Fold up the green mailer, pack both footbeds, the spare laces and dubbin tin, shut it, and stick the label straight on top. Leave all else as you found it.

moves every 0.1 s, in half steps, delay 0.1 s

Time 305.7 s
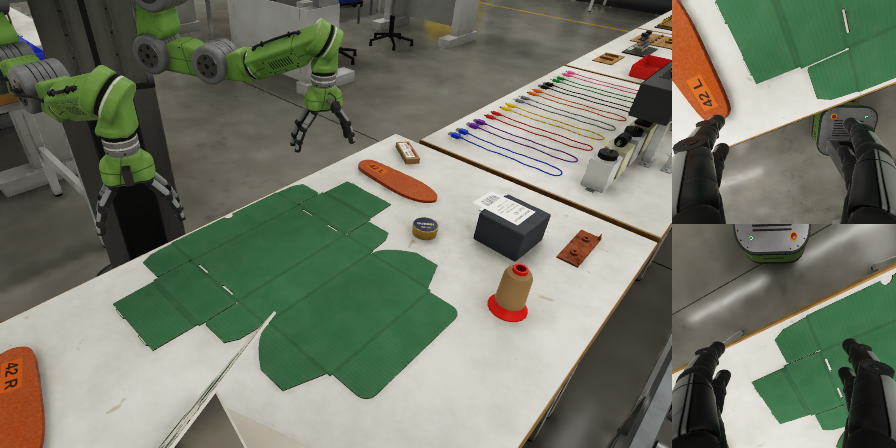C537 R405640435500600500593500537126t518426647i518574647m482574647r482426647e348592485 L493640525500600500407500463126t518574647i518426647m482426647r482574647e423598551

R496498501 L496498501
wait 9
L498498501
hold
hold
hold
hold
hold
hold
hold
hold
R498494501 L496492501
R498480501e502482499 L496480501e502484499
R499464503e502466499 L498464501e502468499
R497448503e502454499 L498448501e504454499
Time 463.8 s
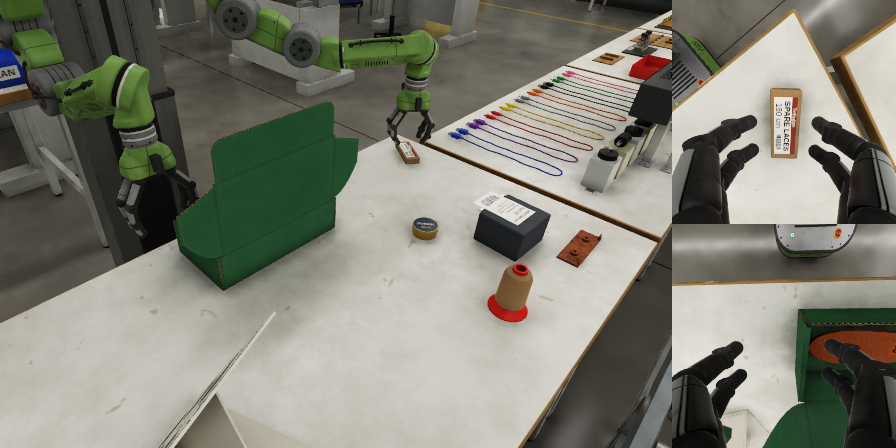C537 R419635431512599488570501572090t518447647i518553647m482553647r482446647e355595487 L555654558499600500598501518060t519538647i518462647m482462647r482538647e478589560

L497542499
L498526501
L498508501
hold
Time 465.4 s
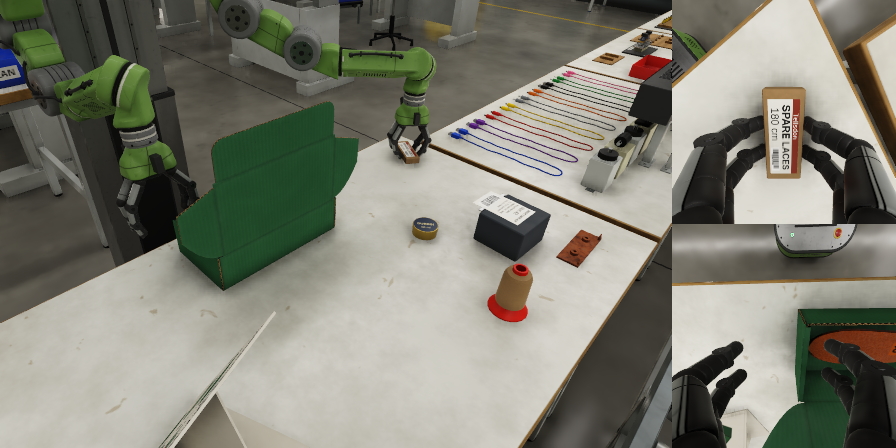C537 R419635431512599488570501572090t518447647i518553647m482553647r482446647e355595487 L555662557500600500598500518036t519525646i518474646m482474646r482526646e478591560

L497406499
L496406499
L495408498
L489418491e504482494
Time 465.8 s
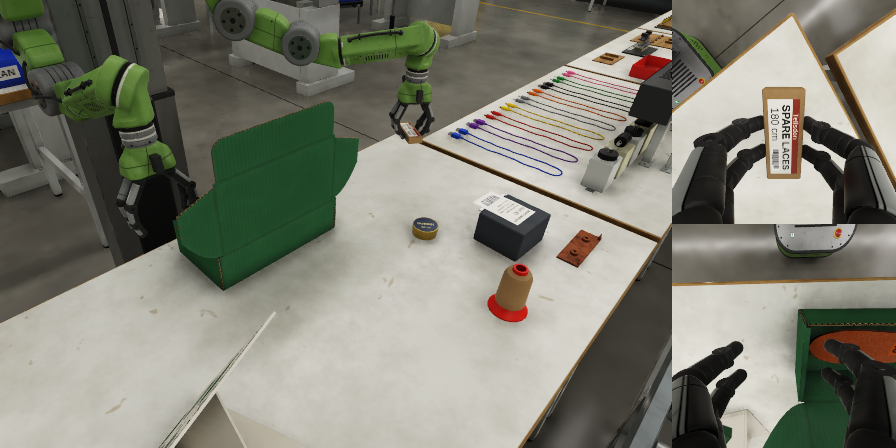C537 R418635431512599488570501572090t518447647i518553647m482553647r482446647e355595487 L555645557501600500598499518036t519525646i518474646m482474646r482526646e477588560

Re502504499 L466444467501510502500e482498485
L442470442501518502500
L426488424501524502500
L417496418501524502500
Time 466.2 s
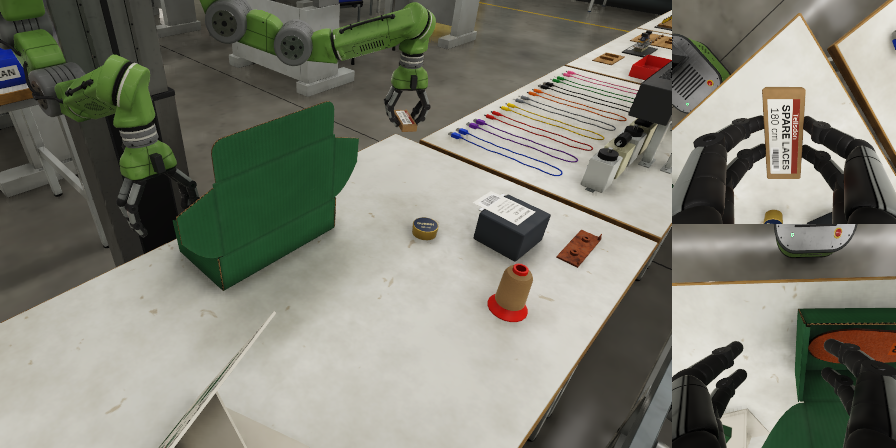C537 R419635431512599488570501572090t518447647i518553647m482553647r482446647e355595487 L547635549501600500600499510036t519525646i518474646m482474646r482526646e473587557

L415498417499526503500
L417498416499526503500
L419500418499526503500
L419500418499526503500
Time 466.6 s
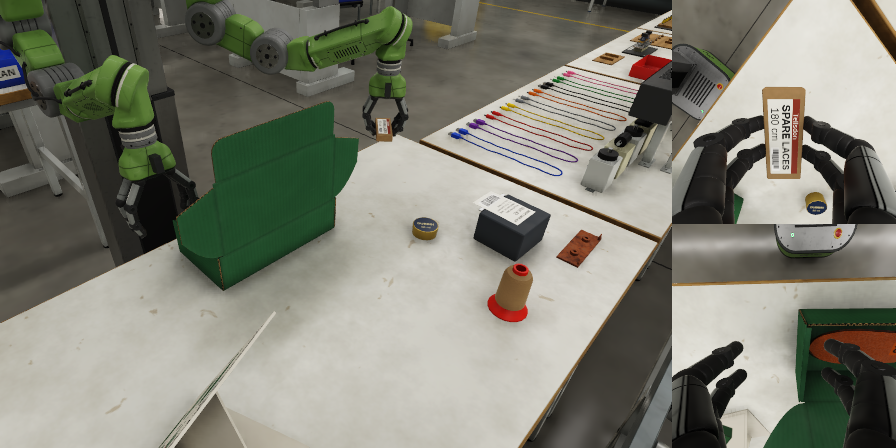C537 R418635431512599488570501572090t518447647i518553647m482553647r482446647e355595487 L531635532501600500600499492036t519525646i518474646m482474646r482526646e460591552

L417500416499526503500
L417500416501524502500
L415500417501524502500
L417500416499526503500
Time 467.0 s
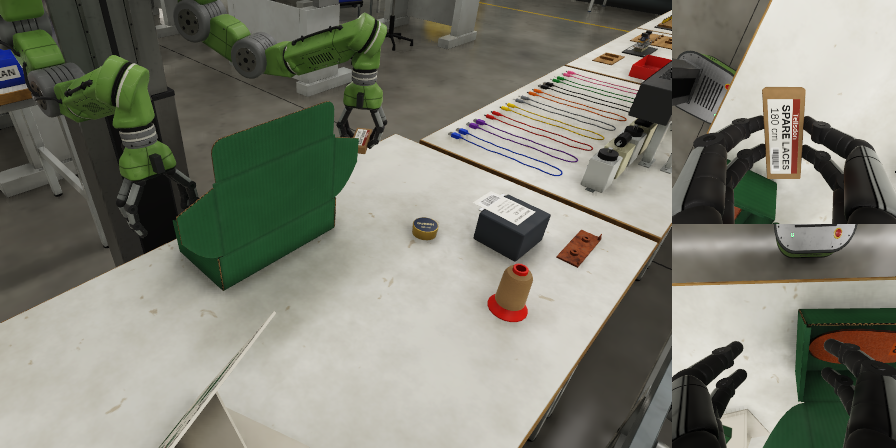C537 R418635431512599488570501572090t518447647i518553647m482553647r482446647e355595487 L515635516501600501597499475036t519525646i518474646m482474646r482526646e449593548

L417500416499526503500
L417500416499526503500
L417498418498526501500
L417500418498526501500e478506480
